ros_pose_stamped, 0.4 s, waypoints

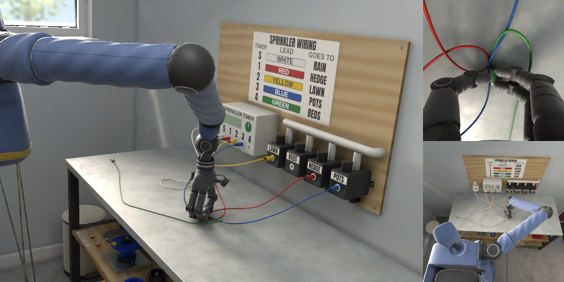R 666 -400 886, 0 0 -100, -88 -47 0, 6, tips 0 -16 159, 15 12 160, -15 13 160. Base. Camera -160 -1661 1583, 53 80 -27, 84 -54 6
pose: {position: {x: 0.6660, y: -0.4000, z: 0.8859}, orientation: {x: -0.858, y: 0.514, z: -0.002, w: 0.001}}
gripper: {position: 0.0061}
thumb: {thumb_x: 0.0000, thumb_y: -0.0162, thumb_z: 0.1586}
index: {index_x: 0.0152, index_y: 0.0123, index_z: 0.1603}
middle: {middle_x: -0.0152, middle_y: 0.0127, middle_z: 0.1602}
base: {forward: 0.0000, left: 0.0000, turn_left: 0.000}

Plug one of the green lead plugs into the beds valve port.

pose: {position: {x: 0.6455, y: -0.3903, z: 0.8867}, orientation: {x: -0.858, y: 0.514, z: -0.002, w: 0.001}}
gripper: {position: 0.0000}
thumb: {thumb_x: 0.0000, thumb_y: -0.0118, thumb_z: 0.1563}
index: {index_x: 0.0152, index_y: 0.0086, index_z: 0.1587}
middle: {middle_x: -0.0152, middle_y: 0.0086, middle_z: 0.1581}
base: {forward: 0.0001, left: 0.0001, turn_left: 0.000}
